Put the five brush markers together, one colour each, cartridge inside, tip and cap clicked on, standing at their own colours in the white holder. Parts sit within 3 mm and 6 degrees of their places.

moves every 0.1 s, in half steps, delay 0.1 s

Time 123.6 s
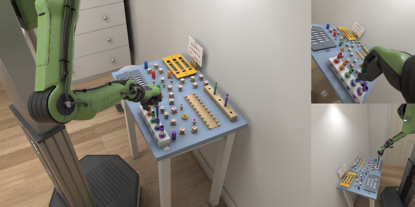C543 R487691451510599511568485572000t515527624i519531597m505530583r490540565e432613372

R496578488498512504500i500499494m500502495
R494594488498512504500i500499494m500502495
R494592490500510504500i500499494m500502496
R490572488500508504500i500500494m500503496
R486546487i500500494m500503496
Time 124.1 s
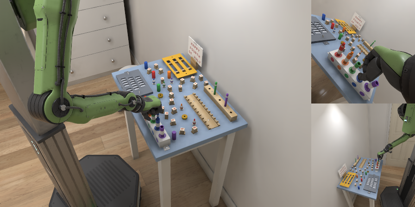C543 R487708451512599509573486567000t515528624i520531588m506533574r490540564e425624384

R486524487i500500495m500503496r500500502
Ri500501495m500502498r500500502
Ri500501495
hold
R479516481t500499500i500502514m499498516r500500505
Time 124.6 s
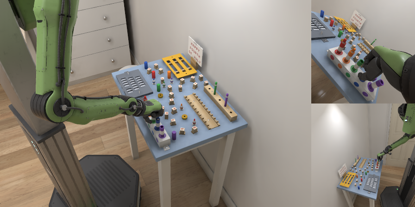C543 R488711452513599509573484566000t515529624i520532580m506537569r490540561e425626387

R481498485i503523542m500518550
R483474487502502508500i504533543m501528553
R486446491504500506500
R496424502t500499500i503518510
R517442515502502502500m500504502
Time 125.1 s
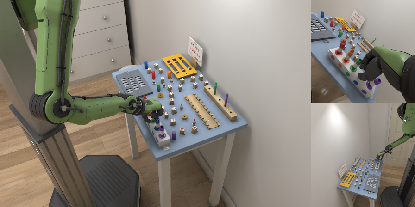C543 R487707451510599509574487566016t515528624i523558623m506560623r490540566e425623383

R545470532502506498500t500499500m500499500
R574492549502512496500t501509498i499494499m500495498r500500498
R592502560500516496500t500503500i500499500m500499500r500499500
R599504566498518498500t500500501i500501500m500503500r500500501
R599502568496518500500m500504501r500500501
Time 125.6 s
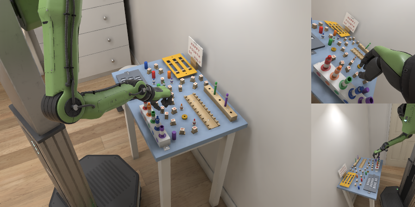C543 R500699460512599510579485560013t515532623i523561625m506561624r490540565e433628387

R599500568496516502500i500502500
R601500566496516504500
R603500564494516506500
R603498564494516508500
R603496566496514508500
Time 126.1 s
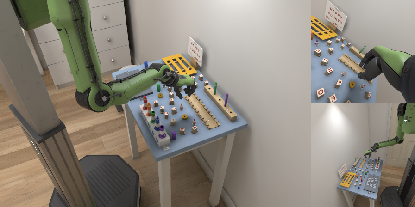C543 R525700478511599504587489548020t515529625i524564625m506564625r490540566e449639412

R601496566496514510500
R601494564496514510500
R602494562498512510500
R596496556500510506500
R580500547502508504500
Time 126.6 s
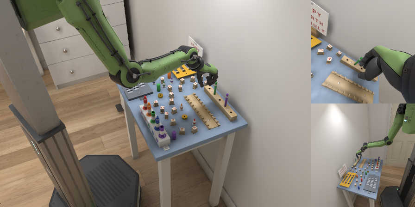C543 R548699494503600499592498538020t515529625i524564625m506564625r490540566e471637440

R547506526502504502500
R518510509
hold
R498502498
hold
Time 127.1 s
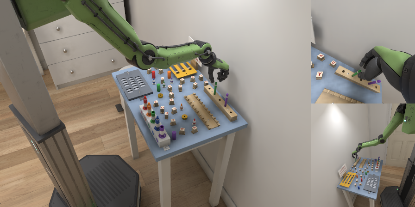C543 R561701502499600500594500534020t515529625i524564625m506564625r490540566e481631452

hold
R500516500500498500500t500507499i500496500m500496500
R500528498m500495500
R498528498500496500500t500506500i500495500m500495500
R500518500t500504500i500495500m500495500
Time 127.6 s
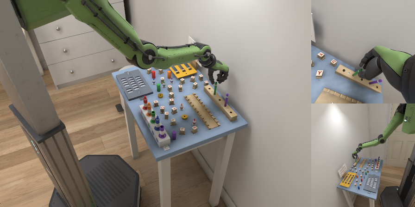C543 R561704502500600500594500535013t515533624i524562625m506561625r490540566e482630453

Rt500504500i500495500m500495500
R500502500500500500500t500505500i500495500m500495500
Ri500495500m500495500
R500498498t500499500i500494500m500500499
R500484498t500505498i499498499m500498498r500500499
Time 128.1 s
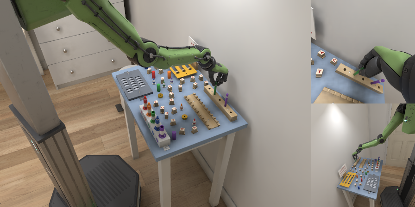C543 R561706502500600500593500536003t515538625i524555626m506555626r490540566e482629454

R500466500500502500500t501507497m500498498r500500497
R500450500500504500500t501508498m500496499
R496446498500504500500i500498499r500500497
R484450493498502500500r500501498
R465460483496500500500r500501498
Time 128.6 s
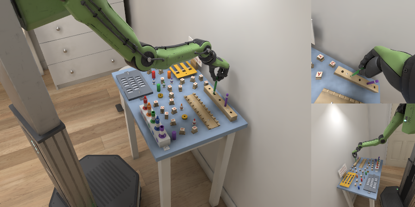C543 R561697502500600500594500534002t515538625i524555626m507555625r490540563e480632450

R437470465496496498500
R412480450496492496500
R396486442498490494500
R392486442500490494500
R394486444502490494500
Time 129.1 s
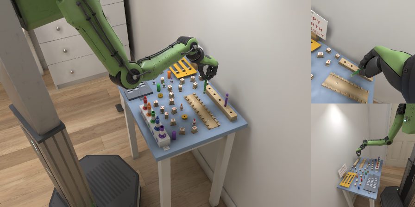C543 R547690493502600497593499537001t515539625i524555625m507555626r490541561e466639433

R396486444502488494500
R398484444502488494500
R398482444502488496500
R396482444502486498500
R396484444502486500500
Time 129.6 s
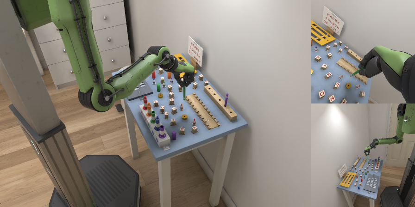C543 R519685476508600500588492547001t515539625i524555625m507555626r490541561e447637406

R396482444500486504500
R400482444500486506500
R406484448498488508500
R420488457496490508500
R449496474496494506500
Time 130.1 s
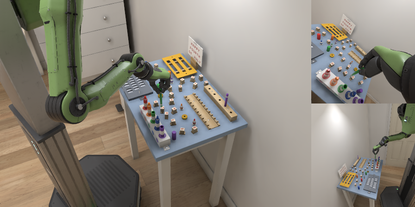C543 R494680461506600501582495558001t515539625i524555625m507555626r490541561e434624383

R478506489
R496510500
R500508500500500500500
R500504500
hold
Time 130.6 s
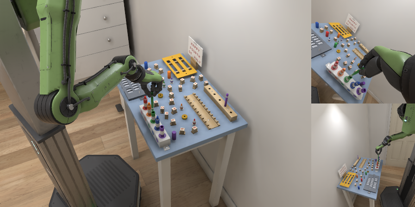C543 R488681458503600500580498560001t515539625i524555626m507555626r490541561e431620379

hold
hold
R500504502498496498500
R500508500496492496500
R500508500496492496500
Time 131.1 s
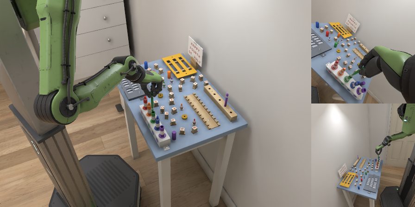C543 R487681457503600499579498561001t515539625i524555626m507555626r490541561e431620379

R500506500
R500506500
R500508500
R500512500
R500516500
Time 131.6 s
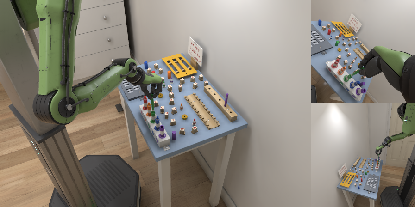C543 R488683457505600498577497564001t515539625i524555625m507555626r490541561e430621380

hold
Rt501506498i499496499r500500499
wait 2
R500500500500500500500
R500500500
hold
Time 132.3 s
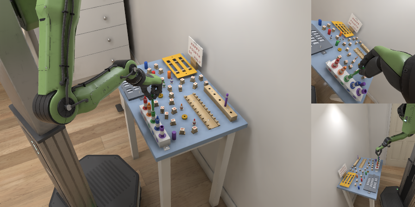C543 R488685458505600498577497564000t515539624i525555626m507554625r490541560e429622381

hold
R500500500
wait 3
Rt501504499i499497499m500499500
R500504500t500501500i500499500
R500506500t500499500i500501500m500501500
R498506498t500498500i500503500m500503500
Rt500497500i500504500m500504500
Rt500496500i500505500m500505500
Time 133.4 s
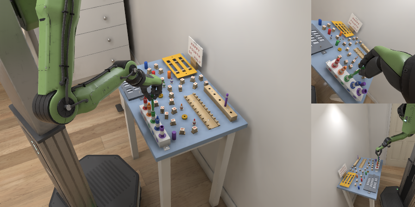C543 R488685457505600498577497564003t515537625i525556626m507555625r490541560e429622381

Rt500492500i499509500m500509500r500499503
R500500502i499506500m500507500r500499504
Rr500499504
Rr500500503
hold
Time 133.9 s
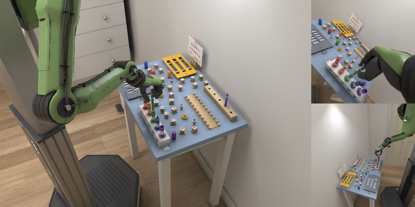C543 R488685457505600498577497564021t515529625i524565626m507565625r490540565e429622381

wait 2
R500502500
R500504500
R500506500
R500504500
R500502500
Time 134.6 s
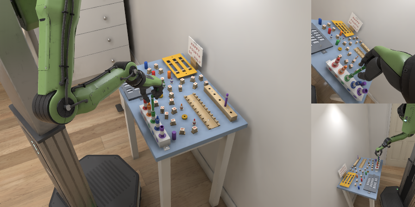C543 R488686457505600498577497564021t515529625i524565626m507565625r490540566e429622381

hold
hold
R500474500
R498452502
R492460504502498498500
R486484507506492496500
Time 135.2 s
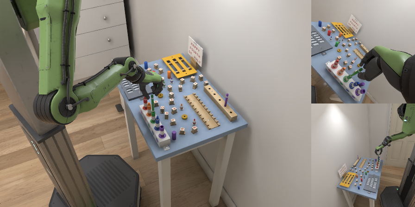C543 R487680458505600498577497564021t515529625i524565626m507565625r490540566e431620379

R475496513514486493500
R469496517518484491500
R478498511512490494500
R490500504
R498500500502500500500
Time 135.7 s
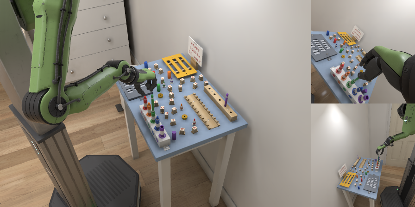C543 R482679461510599509570486570021t515529625i524565626m507565625r490540566e426617377

hold
hold
Ri497493500m497492500
Ri497484495m498485493
Ri498484495m499485493
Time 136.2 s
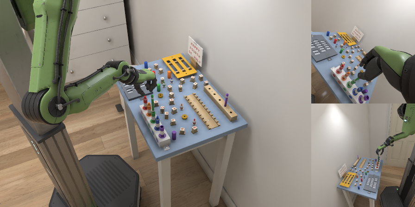C543 R482679461510599510570486570017t515529625i522561626m505561625r490540566e426617376

Ri499484493m501486491
Ri499489494m501487491
Ri499492495m500488490
R500500500i499496496m500488489
Ri500497496m500490488
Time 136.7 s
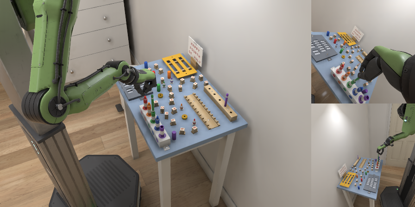C543 R482679461510599510570486570000t515528625i520540616m505538610r490540566e426617376

Ri500497496m500492489
Ri500497496m500495491
Ri500497496m500496492
Ri500497496m500497493
R500504500i499498495m500498493
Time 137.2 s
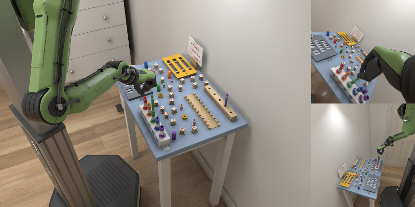C543 R482679461510599510570486570000t516527625i520536610m505529597r490540566e426617376

R500524500500502500500i499498496m500499494
R500544500500504500500i499497495m501499494
R500550502500504500500i500497494m501500494
R500544502m500500494
R500534502500502500500i500498495m500500495
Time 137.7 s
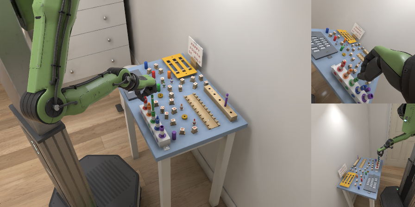C543 R482686461510599510572486568000t516526625i519534605m506528590r490540566e422620380

R498526500i500498495m500501495
R496524498498502502500i500498495m500501495
R494534494i500498495m500501495
R494558492498504502500i500498495m500501495
R492580492i500499495m500501495
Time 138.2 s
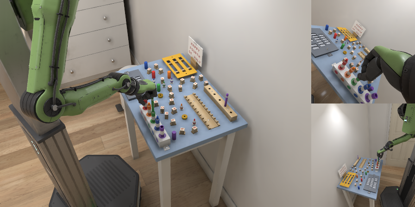C543 R482694461511599509572486568000t515526625i519532598m505530582r490540564e419623385

R490594492498504504500i500499495m500502495
R490592492498504504500i500499494m500502495
R488572494i500499494m500502495
R486548493i500499495m500503496
R488526496500502504500i500499494m500503496
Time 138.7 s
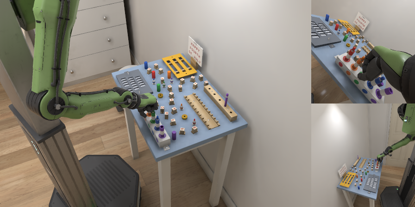C543 R483711461511599509573486566000t515527625i519531591m505533573r490541563e418629394

Ri500499494m500503496
R484522491i500500494m500502497r500500502
Ri500500495
R484518491i500504512m500499516r500499504
R484498495t500502500i503527539m500518551
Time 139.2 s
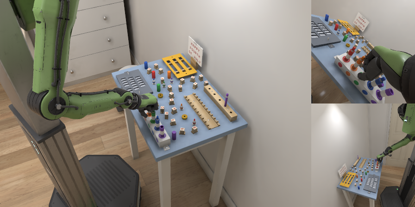C543 R483711461512599509573485566000t515528625i520532584m505537569r490541561e418630394

R488474500502502504500i504534539m501529553
R492446504i504527523r500500502
R494426502502500502500t500504498i502512505m501513509
R494430500502496500500t501511496i500499500m500497500r500500497
R494446500502494496500t501516494i499494498m500492497
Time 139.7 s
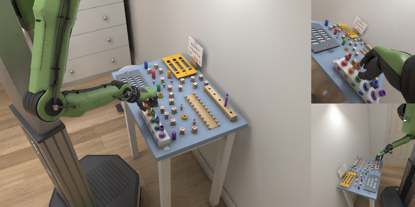C543 R482700461510599509574486566016t515532624i523563625m506563624r490540566e417626390

R498470498t499495501i500501501m500503501r500500501
Rt499490503
hold
hold
B500500499
